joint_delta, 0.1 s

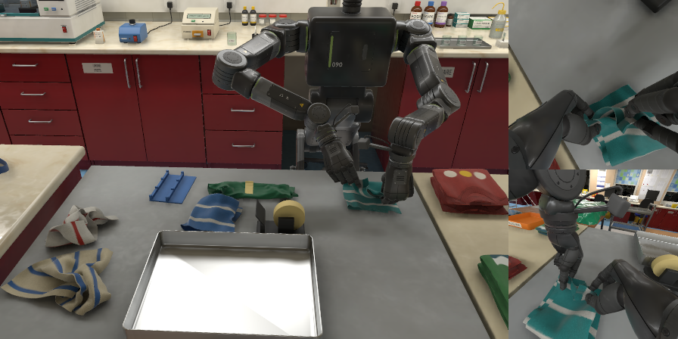R joints 87 35 -109 104 27 -39 115, 528 -18 863, 7 53 -85, 100 0 9, 0, tips 16 38 124, 17 53 124, 7 45 63, -10 43 56, -22 42 51. L joints 68 5 -56 51 51 -98 36, 546 58 832, -62 0 -79, -79 0 62, 0, tips 16 -39 124, 17 -53 124, 7 -45 62, -10 -43 56, -22 -42 51. Torso joints 277. Base. Camera 1579 -262 1520, -86 -4 -51, -5 100 0

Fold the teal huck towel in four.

R509505486458592578475500t501511496i502491496m500500500r500500500l500500500 Lt501489496i501509496r500500500l500500500 B500500500
